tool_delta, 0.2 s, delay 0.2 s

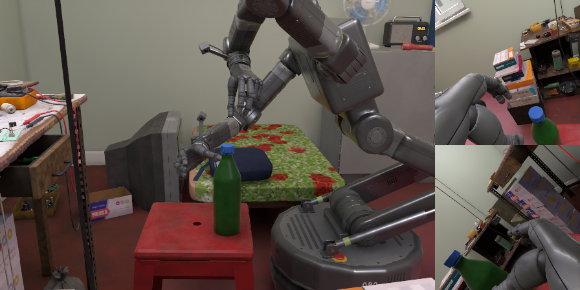R -40 390 1117, 51 0 -86, -86 -2 -51, 96, tips 15 -12 123, 21 105 124, 4 107 125, -13 107 122, -28 104 102. L 50 239 1084, -14 92 -36, -37 29 88, 58, tips 15 -11 124, 24 -83 126, 6 -84 125, -10 -40 66, -22 -39 60. Camera 996, 0 29 96, 100 0 0

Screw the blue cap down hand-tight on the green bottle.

done
